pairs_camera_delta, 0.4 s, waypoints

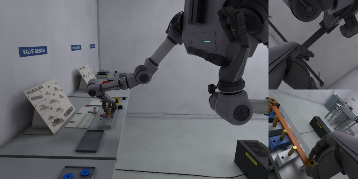R -169 151 1286, -1 97 24, 89 -10 44, 18, tips 15 30 124, 22 64 124, 5 62 125, -12 43 56, -28 40 51. L 187 -146 485, -78 -60 -18, -63 76 15, 96, tips 15 12 123, 26 -105 124, 5 -106 125, -16 -106 122, -40 -102 103. Base. Camera 545, 1 -97 -24

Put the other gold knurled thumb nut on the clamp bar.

R: position x=+0 y=-1 z=+0 rotation rx=-0.3 ry=+13.7 rz=+3.3 grip=-15 thumb thumb_x=+3 thumb_y=+18 thumb_z=-6 index index_x=+0 index_y=-8 index_z=-2 middle middle_x=+0 middle_y=-10 middle_z=-4 ring ring_x=+0 ring_y=+0 ring_z=+0 little little_x=+0 little_y=+0 little_z=+0 | L: position x=+0 y=+0 z=+0 thumb thumb_x=+0 thumb_y=+0 thumb_z=+0 index index_x=+0 index_y=+0 index_z=+0 middle middle_x=+0 middle_y=+0 middle_z=+0 | base forward=+0 left=+0 turn_left=+0.0
